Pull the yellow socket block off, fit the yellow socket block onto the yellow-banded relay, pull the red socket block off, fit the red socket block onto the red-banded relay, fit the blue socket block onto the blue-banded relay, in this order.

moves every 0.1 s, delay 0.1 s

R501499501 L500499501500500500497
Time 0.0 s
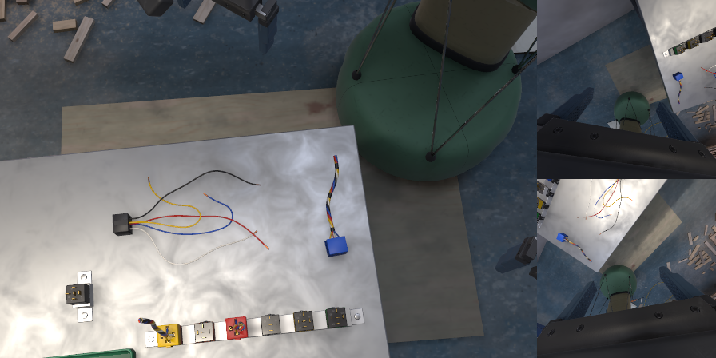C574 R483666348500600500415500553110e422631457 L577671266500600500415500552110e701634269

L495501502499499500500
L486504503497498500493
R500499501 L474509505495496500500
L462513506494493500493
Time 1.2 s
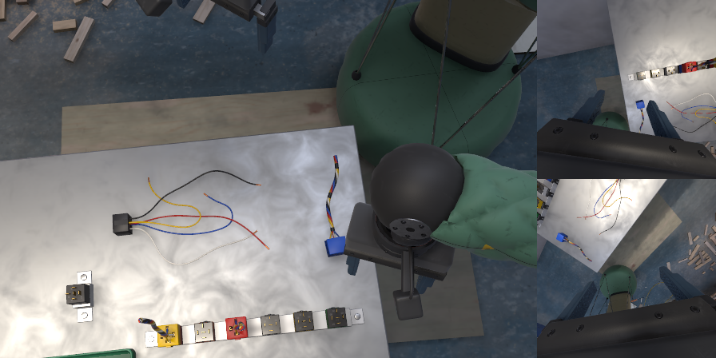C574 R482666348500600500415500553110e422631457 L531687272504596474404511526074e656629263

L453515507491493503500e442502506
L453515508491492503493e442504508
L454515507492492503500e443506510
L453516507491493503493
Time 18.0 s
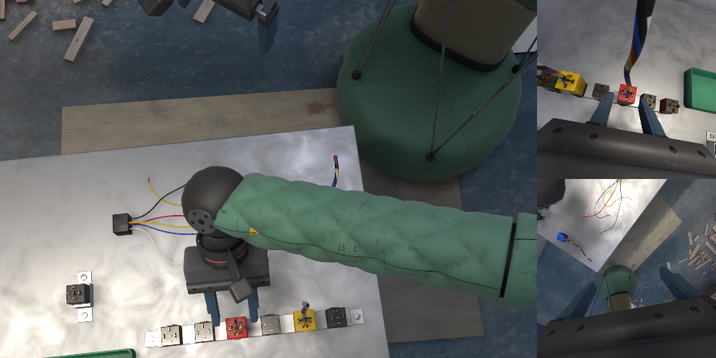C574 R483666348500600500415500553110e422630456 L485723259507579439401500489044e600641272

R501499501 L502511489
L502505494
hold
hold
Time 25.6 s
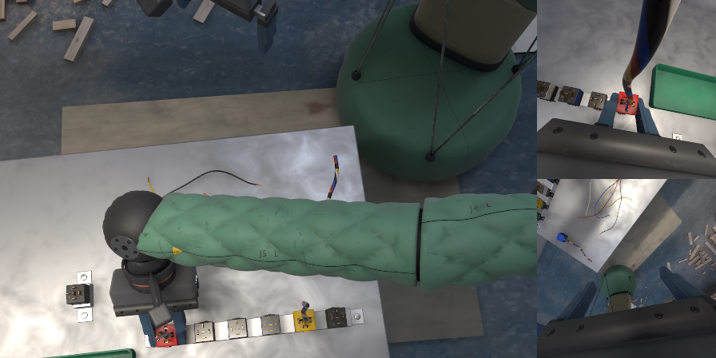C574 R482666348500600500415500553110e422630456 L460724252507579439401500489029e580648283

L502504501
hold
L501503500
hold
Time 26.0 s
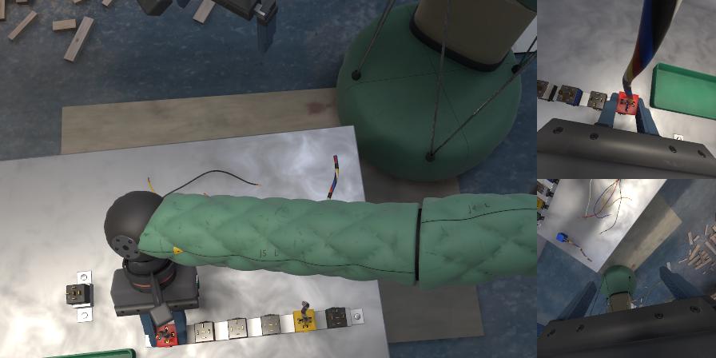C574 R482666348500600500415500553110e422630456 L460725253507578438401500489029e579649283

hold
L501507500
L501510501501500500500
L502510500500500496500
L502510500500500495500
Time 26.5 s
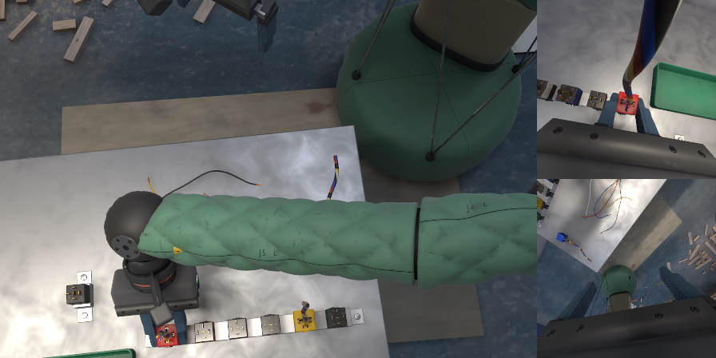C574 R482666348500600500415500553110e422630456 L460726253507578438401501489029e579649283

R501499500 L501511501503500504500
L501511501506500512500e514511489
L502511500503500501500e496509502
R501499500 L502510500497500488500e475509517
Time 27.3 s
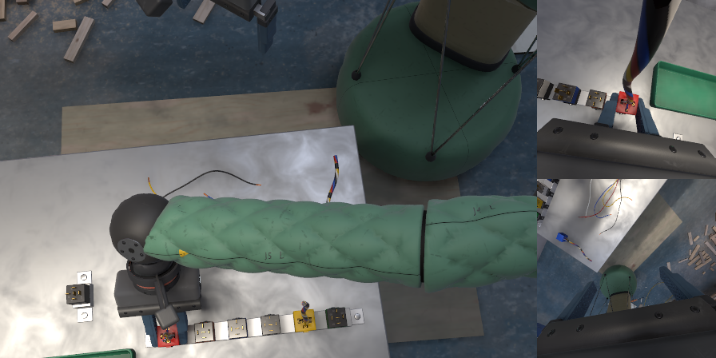C574 R483666348500600500415500553110e422631455 L460727253503580440401496489030e581650282

L500510501500500498500
R501499500 L500510501506500511500
L502510499503501503500e499509499
R502498500 L502509500497500489500
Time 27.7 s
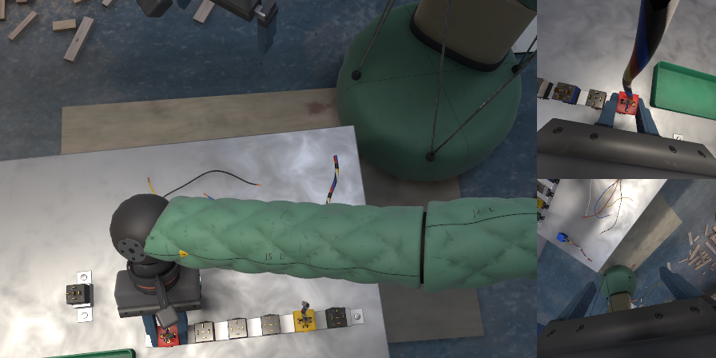C574 R483666348500600500415500553110e422631455 L460727253503580440401496489030e581651282

L500510501500500497500
R500500500 L500510501506501511500
L502510499503500503500
R502498501 L502509499498500491500e478509514
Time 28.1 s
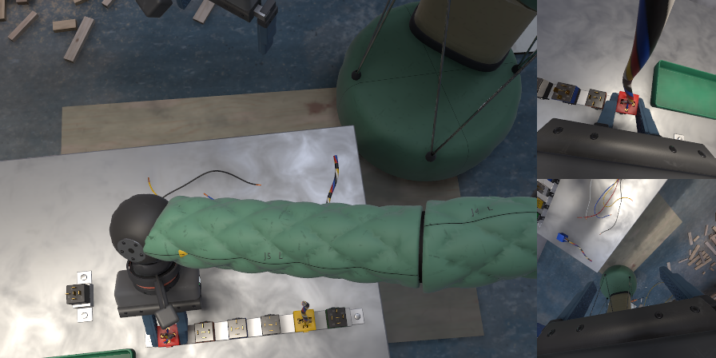C574 R482666348500600500415500553110e422631455 L460727253504580440401497489030e581650282

L500509501500500497500e489507507
R501500500 L500509501505500508500
L502509500503500503500
R502498500 L502509499499501494500
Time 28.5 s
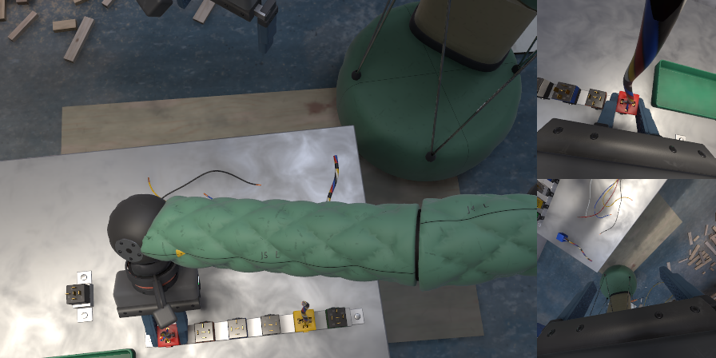C574 R482666348500600500415500553110e422631455 L460728253506580440401498488030e579650283

L501508501499501496500
R501499500 L501507501501500501500
L502502500502500502500
R502499500 L501497500501500502500
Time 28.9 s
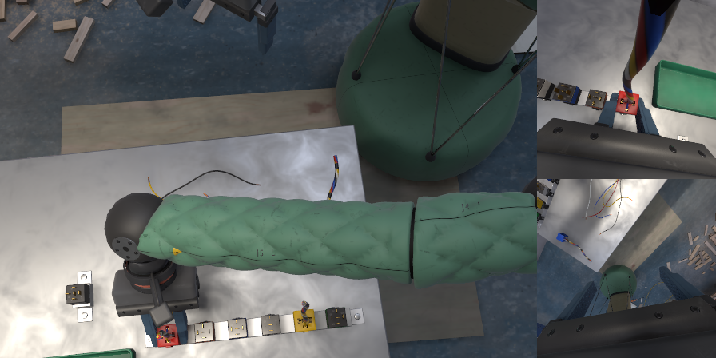C574 R482666348500600500415500553110e422631456 L460728253508578438401501489030e578650284

R502498500 L501496500
hold
hold
L501496501
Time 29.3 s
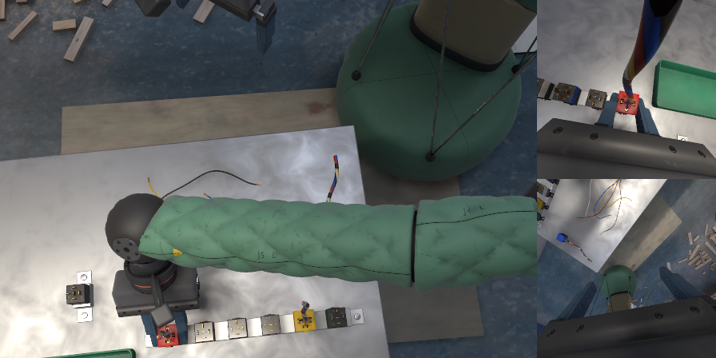C574 R482666348500600500415500553110e422631456 L460728253507579439401501489030e579650283

L502498501500500500500
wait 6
R502499501
L502498501500500500514
hold
hold
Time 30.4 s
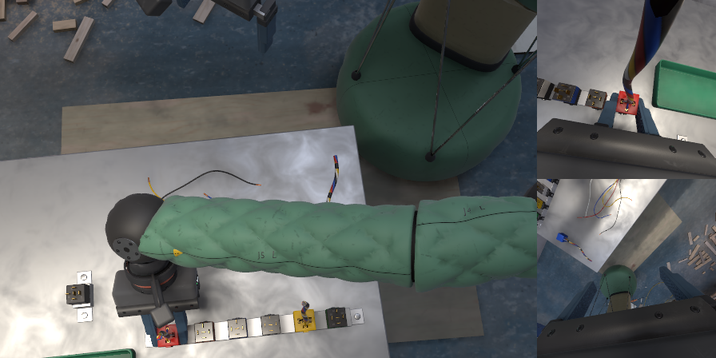C574 R482666348500600500415500553110e422631456 L460728253507579439401501489040e579650283

L501499500
hold
hold
hold
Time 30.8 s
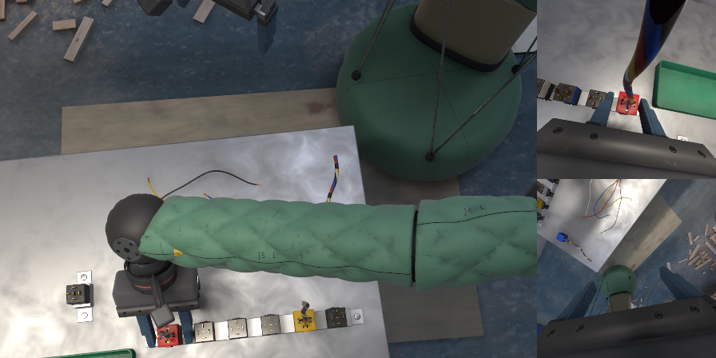C574 R482666348500600500415500553110e422631456 L460728253507579439401501489043e579650283

R502499500
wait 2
L501493505
L500485512500500501500
L500476521500501500500
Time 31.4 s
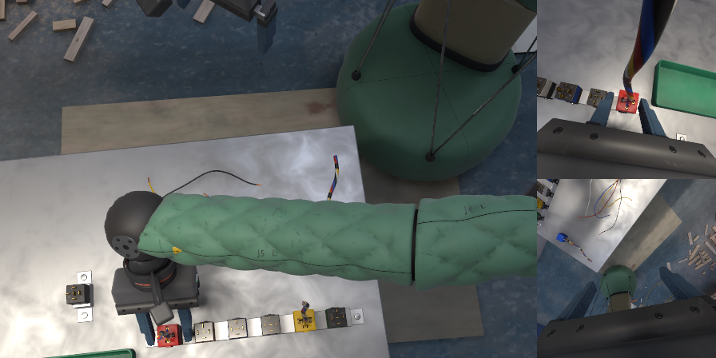C574 R482666348500600500415500553110e422631456 L460726254507579439401500489043e579650283

L501471528500503498503e493485507
L507476527500509493500
L516488520500516486505
L521499513500521481500
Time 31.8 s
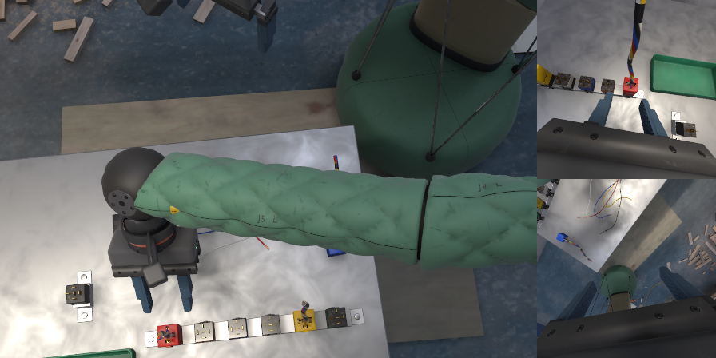C574 R482666348500600500415500553110e422631456 L462716265507578438400508499049e580642284

L523502509500522480500
L523503509500522480500e505491499
L522502510500522480505e503489501
L523502511500522479500e503490501
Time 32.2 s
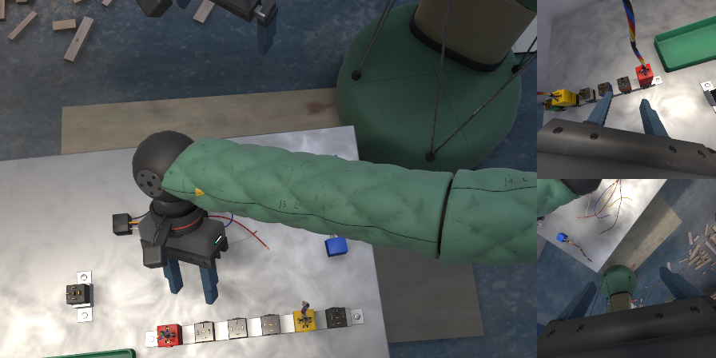C574 R482666348500600500415500553110e422631456 L471718269508575435412537531054e584636282

L523502510500521479503e503491501
L523503510500521479500e502492501
L523502509500520479500e502492501
L523502510501520478500e501492502
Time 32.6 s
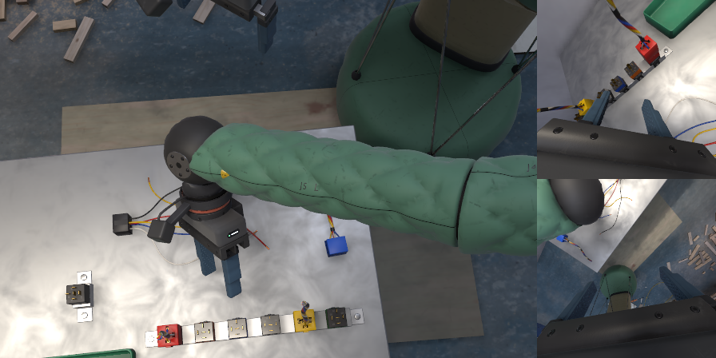C574 R482666348500600500415500553110e422631456 L481719274510572431443561556057e588629282

L523503510501520478503e500492503
L522502510501520478500e500491503
L522502510501520478500e500491503
L522502510501519479500e499491504
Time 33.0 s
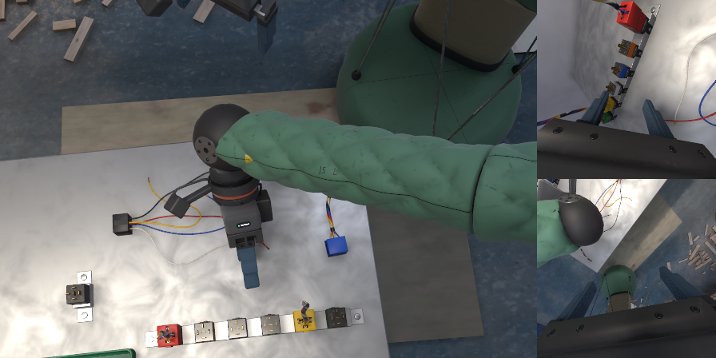C574 R482666348500600500415500553110e422631456 L490721278512569429486572568060e590623283

L523503510501519478500
L523502510501520477500
L523503510501520477500
L522503510501519477500
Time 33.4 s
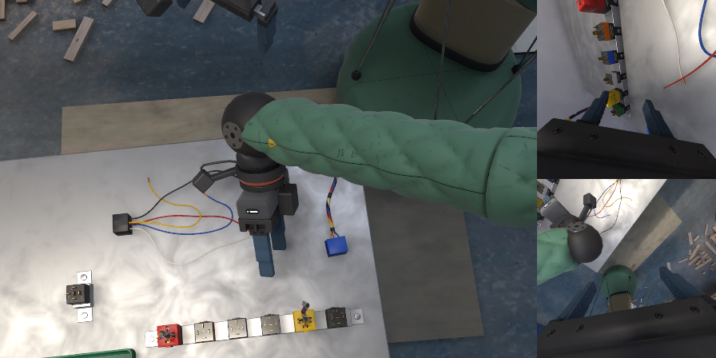C574 R482666348500600500415500553110e422631456 L500722282513566426531568566060e591617284

L522502509501518477500e495490508
L522502510501517477500e495489508
L523502510501517477500e495491507
L523502510502518476500e495492507
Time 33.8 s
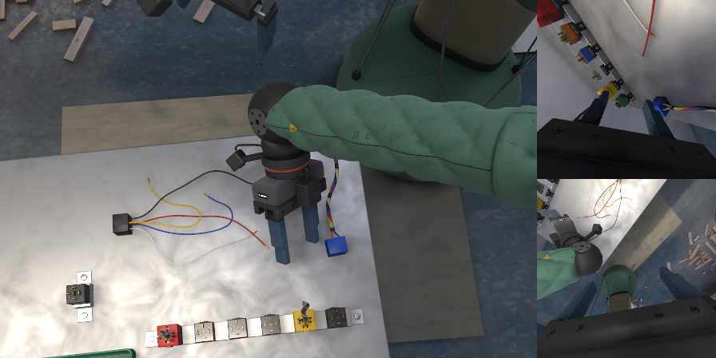C574 R482666348500600500415500553110e422631456 L509724286514562423569549553060e591611287

L523503510502518476500e494492508
L522502509501517476500
L521502509501516477500
L518502508502513481500
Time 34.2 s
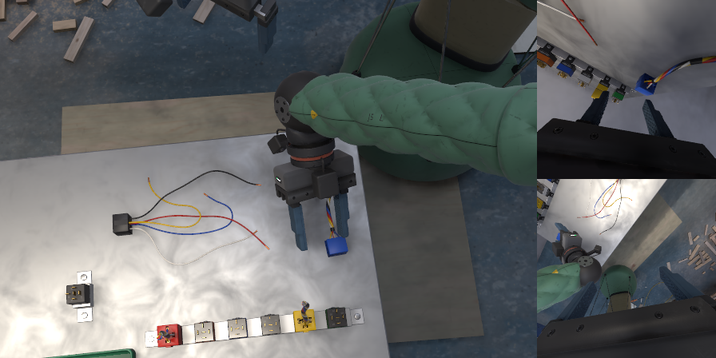C574 R482666348500600500415500553110e422631456 L518726290515559420594518531060e590605291

L514501506501509486500
L509500503501505492500
hold
hold
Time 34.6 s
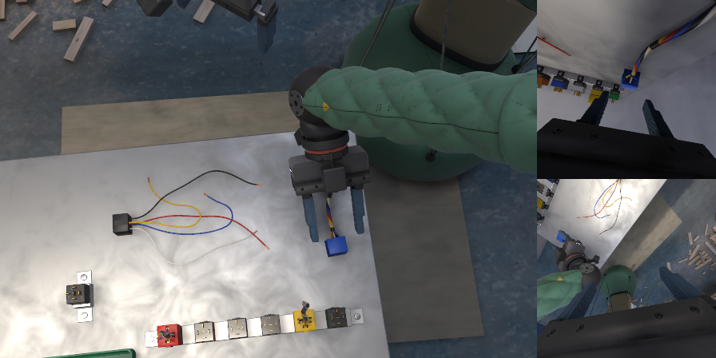C574 R482666348500600500415500553110e422631456 L523726292516557420598500519060e589602293

L501501500500500500497
L501507498e499517491
L502513494499500500496e504529481
L503517492e502530483
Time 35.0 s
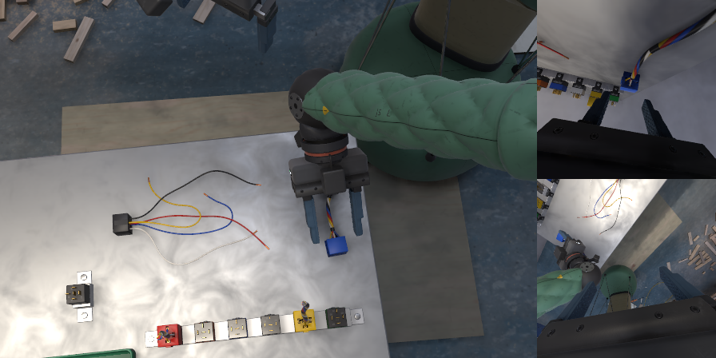C574 R482666348500600500415500553110e422631456 L523729291516557420598500519053e589605292

L503518492500500501497e497522491
L502516493
L502512495
L502506497
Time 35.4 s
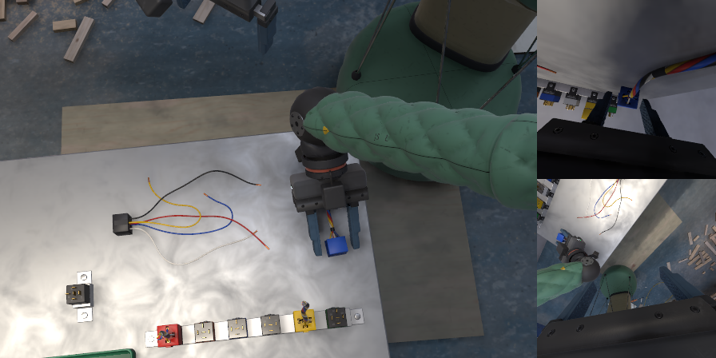C574 R482666348500600500415500553110e422631456 L524736288516557419598500519050e590613287

L502501499
L502499500500500500500
L501499501500500500460
L501499501500500500460
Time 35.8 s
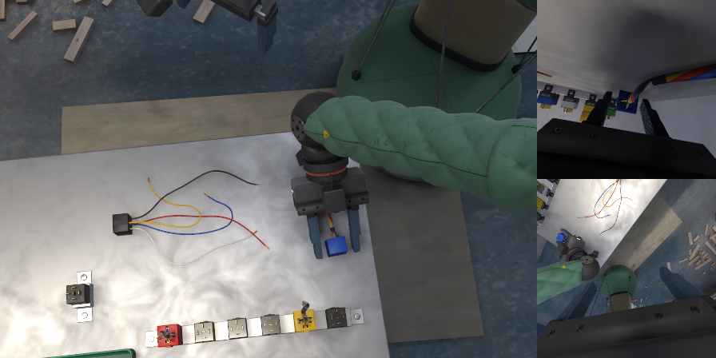C574 R482666348500600500415500553110e422631456 L524737287516557419598500519050e590615286

L501499500500500500460
L501499500500500500460
L501499500500500500490
L501499501500500500490
L501499501500500500490
hold
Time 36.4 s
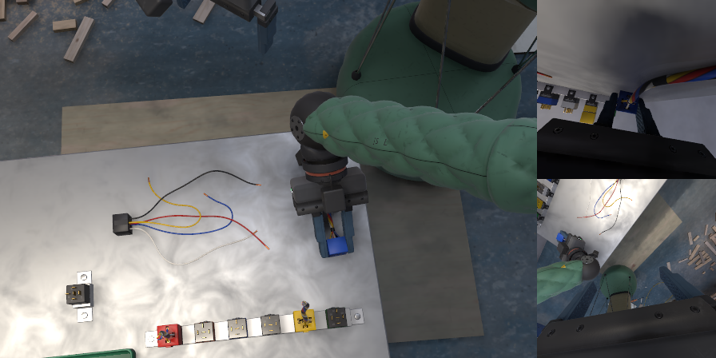C574 R482666348500600500415500553110e422631456 L524737287516557419598500519031e590615286

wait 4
L500490500501499505500
L498481499502497510500
L494479496504496516500
L488483494506495521500
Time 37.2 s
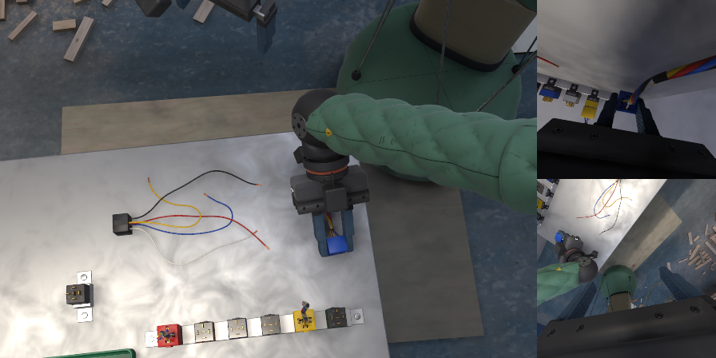C574 R482666348500600500415500553110e422631456 L523734287513559421597507521031e594613285

L484487491508493523500e529508482
L481491490509492523500e527513482
L480493490510491523500e526517482
L480494491511491523500e526520482
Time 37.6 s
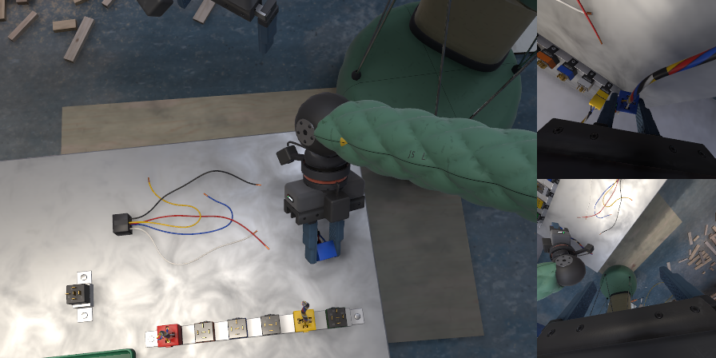C574 R483666348500600500415500553110e422631456 L516728284500570429588534533031e607614278

L481493491512491522500e524522483
L480492490513490522500e524524483
L481493491513490521500e521525485
L481493491514489520500e519526487
